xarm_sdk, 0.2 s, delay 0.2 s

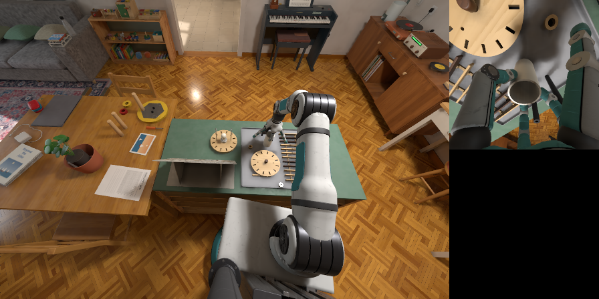R 698 36 109, 0 0 -100, 100 0 0, 51, tips 0 -32 146, 104 -34 137, 20 27 146, -20 27 146, -101 -33 139. Base. Camera 11 201 995, 50 10 -86, 20 -98 0
arm.set_servo_cartesian([697.8, 35.6, 108.8, -180.0, -0.1, 90.1])
arm.set_gripper_position(272)
arm.move_thumb(0.0, -32.3, 146.2)
arm.move_index(103.7, -33.7, 136.8)
arm.move_middle(19.9, 27.5, 146.4)
arm.move_ring(-19.8, 27.1, 146.0)
arm.move_little(-101.0, -32.9, 139.2)
base.move(0.0, 0.0, 0.0)

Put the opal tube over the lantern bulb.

arm.set_servo_cartesian([698.4, 35.9, 149.5, -180.0, -0.1, 90.1])
arm.set_gripper_position(192)
arm.move_thumb(0.0, -19.7, 141.0)
arm.move_index(94.6, -30.5, 142.5)
arm.move_middle(13.5, 17.9, 141.9)
arm.move_ring(-13.7, 18.6, 142.3)
arm.move_little(-100.1, -32.8, 139.3)
